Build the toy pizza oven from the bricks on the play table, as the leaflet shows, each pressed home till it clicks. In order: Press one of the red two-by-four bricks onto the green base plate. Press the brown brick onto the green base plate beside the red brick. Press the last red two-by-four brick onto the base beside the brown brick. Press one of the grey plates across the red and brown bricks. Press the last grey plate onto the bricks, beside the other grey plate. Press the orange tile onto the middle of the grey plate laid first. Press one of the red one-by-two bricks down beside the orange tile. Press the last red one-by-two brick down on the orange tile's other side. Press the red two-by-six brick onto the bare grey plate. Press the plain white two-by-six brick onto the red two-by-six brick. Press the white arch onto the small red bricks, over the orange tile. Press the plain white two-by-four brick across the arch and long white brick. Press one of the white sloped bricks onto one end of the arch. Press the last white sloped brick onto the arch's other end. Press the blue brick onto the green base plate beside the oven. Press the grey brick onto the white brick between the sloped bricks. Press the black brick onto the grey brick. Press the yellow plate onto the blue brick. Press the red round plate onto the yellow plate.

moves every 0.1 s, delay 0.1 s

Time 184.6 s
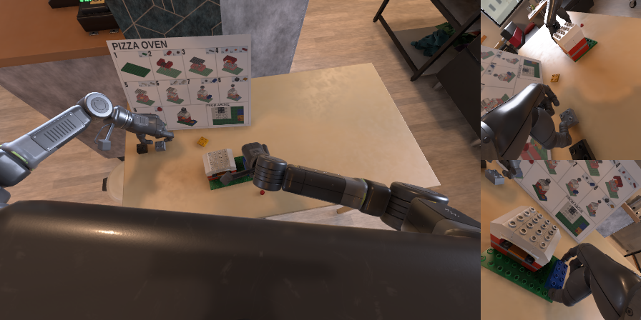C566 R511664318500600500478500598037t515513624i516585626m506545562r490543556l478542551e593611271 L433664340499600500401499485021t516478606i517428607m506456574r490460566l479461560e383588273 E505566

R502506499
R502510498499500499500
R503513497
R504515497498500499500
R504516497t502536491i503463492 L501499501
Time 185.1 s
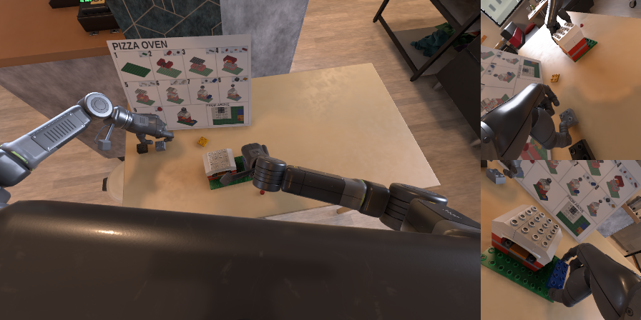C566 R511666318501600500478500597037t515514624i515585625m506545562r490543556l478542551e592611271 L433664340499600500401499485021t516478606i517428607m506456574r490460566l479461560e383588274 E505566

R503516496
R505516497
R506515497t503535492i504464493
Re500501501
R504514497
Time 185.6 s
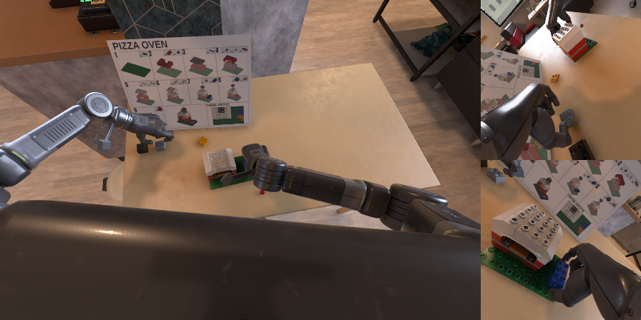C566 R511666318500600500478500597037t515514624i515586625m506545562r490543556l478542551e593611271 L433663341499600500401499485021t516478606i517428607m506456574r490460566l478461560e383588274 E505566

R504511498
R503507498499500499500t503536491i504462492
R503506499t503537490
R503506499
hold
hold
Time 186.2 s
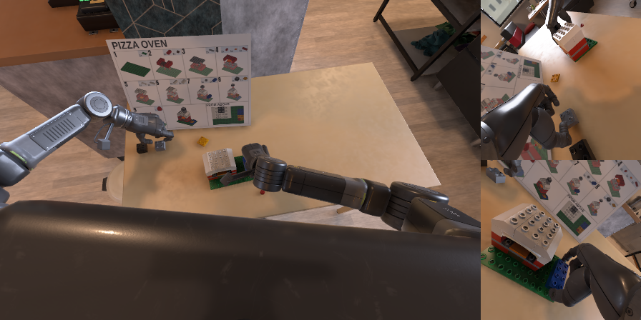C566 R511665318501600500477500597037t515514624i515585625m506545562r490543556l478542551e593611271 L433663340499600500401499485021t516478606i517428607m506456574r490460566l479461560e383587273 E505566

L499504500500499499500t501495500i501505500
L498509500500498499500
L499510500i501505500
L500507500500499500500i500505500
L500504500t500499500i500505500
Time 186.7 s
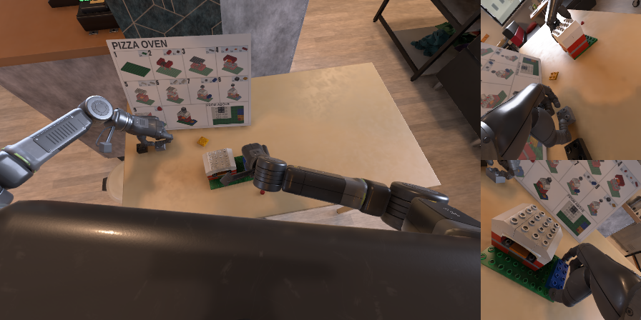C566 R511665318501600500477500597037t515514624i515585625m506545562r490543556l478542551e593611271 L432666340500600500401501483014t517474607i518433608m506456574r490460566l479461560e384589273 E505566

Lt500499500i500505500
Lt500497500i501505500
Lt500496500i500505500
Lt500496500i500505500
Lt500500499i500501499
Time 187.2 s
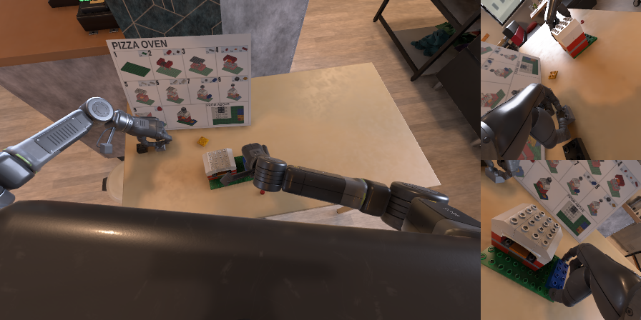C566 R511665318501600500477500597037t515514624i515585625m506545562r490543556l478542551e593611271 L432667340501600500401501483008t517471607i518439608m506456574r490460566l479461560e384589273 E505566

Lt501498498i501503498m500500499r500500499l500500499
L501499501t501497497i501504497m500500497r500500497l501500497
L501496501t501496498
L501491500t499498499i500504498m500500497r500500497l501500497
L501485500i500504499m500500497r500500497l500500498
L501482500t499499499m500500497l500499498
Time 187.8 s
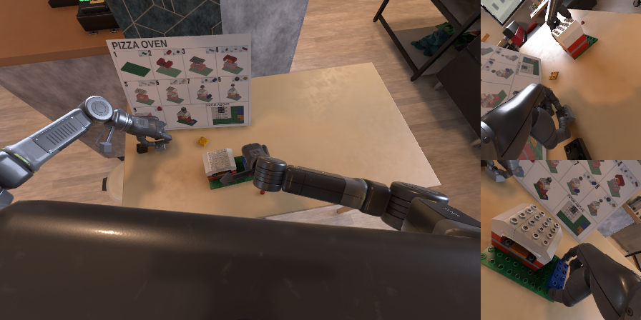C566 R511665318501600500477500597037t515514624i515585625m506545562r490543556l478542551e593611271 L432665340500600500401500483008t518470607i518438608m506456571r490460563l479461557e383588272 E505566

L501487501r500499498
Li501504498
hold
hold
hold
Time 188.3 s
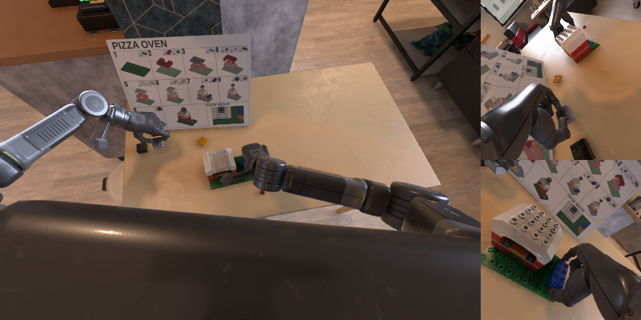C566 R511665318501600500477500597037t515514624i515585625m506545562r490543556l478542551e593611271 L432661340500600500401500483008t518470607i518439609m506456568r490459561l479460555e382586272 E505566

hold
L500500501
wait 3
Rt502533493i503464493
Rt501520498i502478499m500500502r500500501
Rt501505502i500497502m500499505r500499502l501499501
Rt500482501i500514500m500498508r500498506l501498503
Rt500477499i500519498m500499508r500499506l500499504
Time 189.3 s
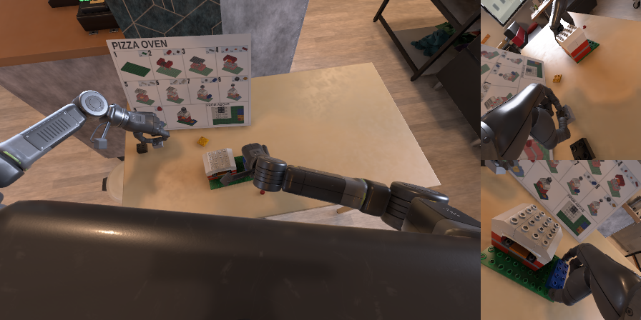C566 R511665318501600500477500597038t515513625i515587626m506544566r490543557l478541552e593611271 L432661340500600500401501483008t518470607i518439609m506456568r490459561l479460555e382586272 E505566

Rt501480498m500500506r500499504l500498506
Rt500488497i500510497m500501504r500500502
Ri500503499r500500502l501499504 L501499500
Ri500501500r500500502
Rr500500502
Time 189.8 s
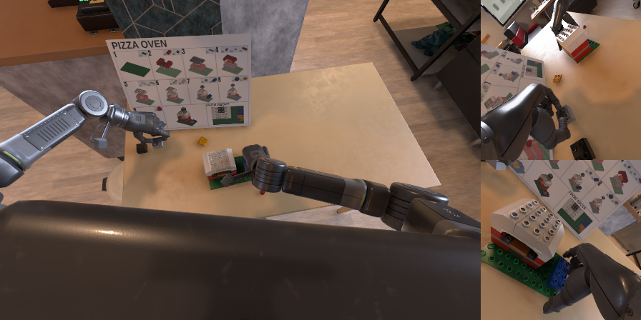C566 R512667317501600499478501597072t515488623i515606624m506544574r490541564l479539559e593611271 L432661340500600500401500483008t518470607i518439609m506456568r490459561l479460555e382586272 E505566

Rl500500501
R500497500r500499501 L504494499
R500493500r500499501 L509486497
R501493500 L519478494e494489500
R502496500 L531474490e495489501
R501495499 L541473487501500499500
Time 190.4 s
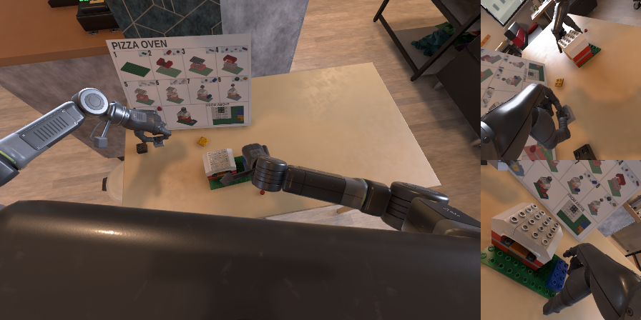C566 R512665317501600499478501597072t515488623i515606624m506544574r490540565l479539560e593611271 L436656339500600500401500483008t518470607i518439609m506456568r490459561l479460555e380584272 E505566

R501491499 L548475485
R504484500500498500500 L550477484
R509476502500496500500 L552479484
R521471505500490500500 L552482483500499499500
R537468509500482501500e547463506 L554484483501499499500
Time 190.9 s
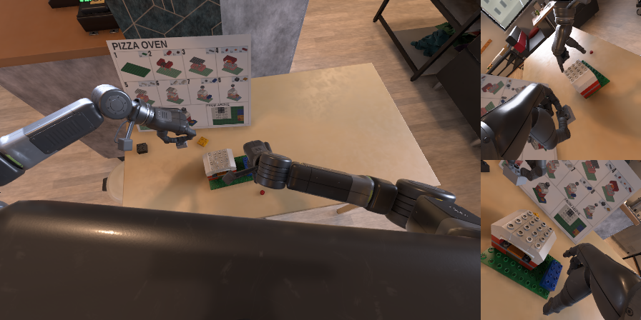C566 R513659317501600499475501597072t515488623i515606624m506544574r490540566l479539560e596608272 L460644331501600501401501483008t518470607i518439609m506456568r490459561l479460555e382585275 E505566

R547472511500477501500e557451501 L551489484
R549478511500476501500e553448494 L545495486
R541488509500480501500 L532503490500500499500
R527501506500487501500 L518511494
R513507503500494501500 L506512497
